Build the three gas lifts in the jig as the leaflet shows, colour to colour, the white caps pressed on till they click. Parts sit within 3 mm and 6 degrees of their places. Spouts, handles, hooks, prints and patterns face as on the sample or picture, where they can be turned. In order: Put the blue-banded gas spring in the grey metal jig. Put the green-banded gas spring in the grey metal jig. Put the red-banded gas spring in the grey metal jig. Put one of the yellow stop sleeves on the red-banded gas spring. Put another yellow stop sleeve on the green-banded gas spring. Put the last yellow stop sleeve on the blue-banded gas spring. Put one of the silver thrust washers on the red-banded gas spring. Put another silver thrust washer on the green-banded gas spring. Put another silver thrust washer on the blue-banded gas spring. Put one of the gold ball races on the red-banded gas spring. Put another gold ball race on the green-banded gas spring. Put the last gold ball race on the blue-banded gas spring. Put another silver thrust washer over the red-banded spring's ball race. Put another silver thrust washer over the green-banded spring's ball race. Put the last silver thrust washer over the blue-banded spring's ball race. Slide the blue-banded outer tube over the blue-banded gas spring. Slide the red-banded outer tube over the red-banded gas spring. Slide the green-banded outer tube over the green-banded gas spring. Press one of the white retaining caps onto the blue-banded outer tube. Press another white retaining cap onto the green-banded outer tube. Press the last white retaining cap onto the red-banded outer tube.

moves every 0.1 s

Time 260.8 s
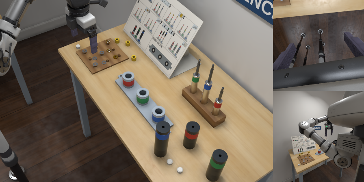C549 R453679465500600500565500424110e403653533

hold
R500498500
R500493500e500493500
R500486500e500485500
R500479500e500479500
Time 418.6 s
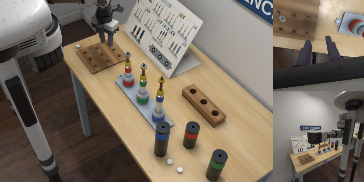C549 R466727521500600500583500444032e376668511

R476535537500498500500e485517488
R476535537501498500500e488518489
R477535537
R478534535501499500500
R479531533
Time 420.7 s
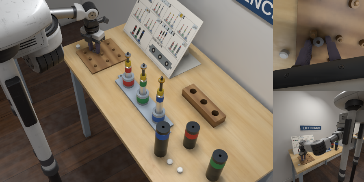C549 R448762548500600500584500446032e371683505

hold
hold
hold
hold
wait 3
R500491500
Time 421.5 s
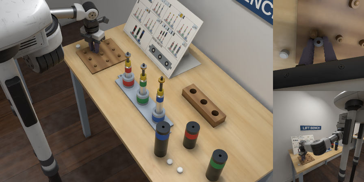C549 R448762548500600500584500446021e371683505

R500479499
R503468496
R507464490
R514463479e501487503
R521464470
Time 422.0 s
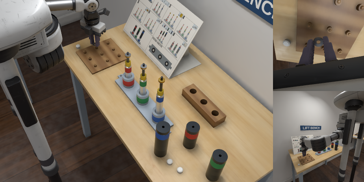C549 R451746543500600500584500446021e369676505

R524465464
R525466463
R525467463
R525468463
R525468462e520489513
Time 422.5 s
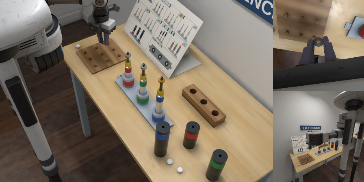C549 R464729525500600501584500446021e375668510

R526468461
R526469461
R526470462
R527471461
R527474460
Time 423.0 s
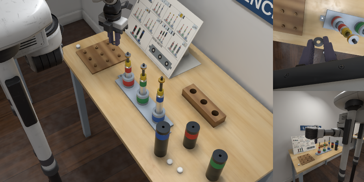C549 R478712504500600500584500446021e389660518

R529477459
R530480458
R531484457
R532487457
R533488457
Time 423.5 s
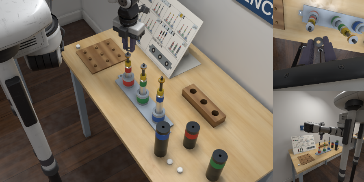C549 R494702482500600500584500446021e415651525

R533489456
R532491456500500500500
R533492456
R532492457
R531493459
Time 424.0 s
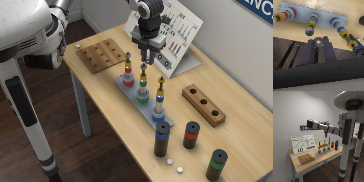C549 R511697459500600501584501446021e446643521

R526495464
R521498470
R517499478
R513500483
R507500490
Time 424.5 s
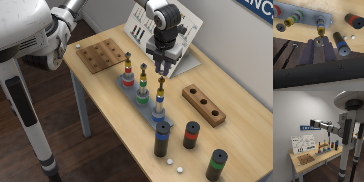C549 R522696446500600500584500446021e464640514

hold
hold
hold
hold
hold
R499501499
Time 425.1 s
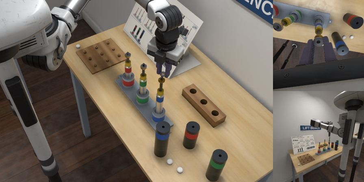C549 R523696444500600500584500446021e465640514

R498502497
R498503496
R498504497
R499505499
R500505500
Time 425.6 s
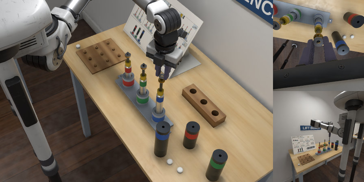C549 R522698443500600500584500446021e466641513

R500505500
R500505500
R500505500
R500506500
R500506500
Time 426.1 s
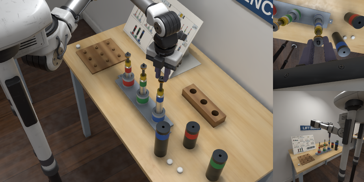C549 R522700443500600500584500446021e466642514

R500505500
hold
R500500500
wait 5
R500500500500500500511
hold
hold
hold
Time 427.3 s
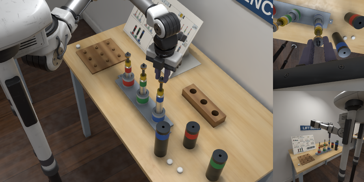C549 R522701443500600500584500446022e466642514

hold
hold
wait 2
R499491499
R498483496
R496486488
